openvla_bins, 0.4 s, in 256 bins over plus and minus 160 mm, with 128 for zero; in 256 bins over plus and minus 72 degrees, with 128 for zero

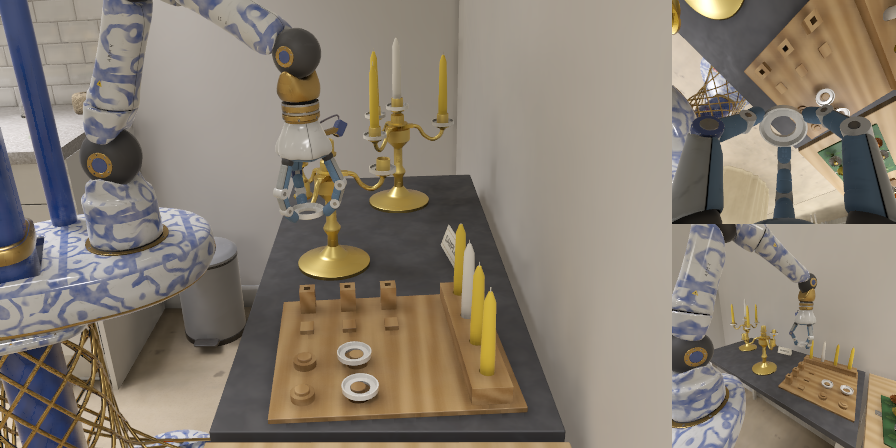R -47 -27 1103, 5 92 38, 32 35 -88, 50, tips 0 -33 146, 28 16 146, -30 18 146. Base. Camera 653, -6 -92 -40

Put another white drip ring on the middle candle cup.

134 72 185 125 87 110 63 128 128 128 128 128 128 127 127 128 128 128 128
